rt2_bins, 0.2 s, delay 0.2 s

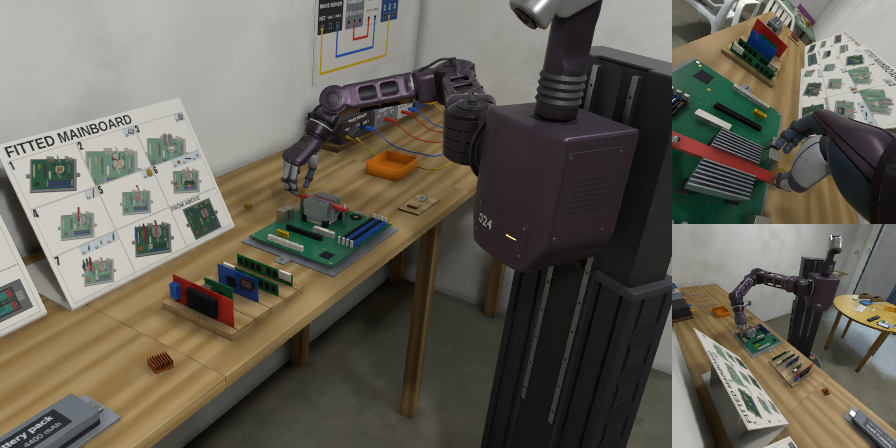R 221 -529 87, 0 -1 -100, 96 27 0, 27, tips 2 18 104, 20 58 105, 5 59 105, -9 34 55, -18 33 50. Base. Camera 776 696 651, -42 -80 -43, -89 44 5

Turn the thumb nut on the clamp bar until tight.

0 130 115 128 128 128 128 174 128 128 128 128 128 128 128 128 128 128 128 128 128 128 128 128 128 128
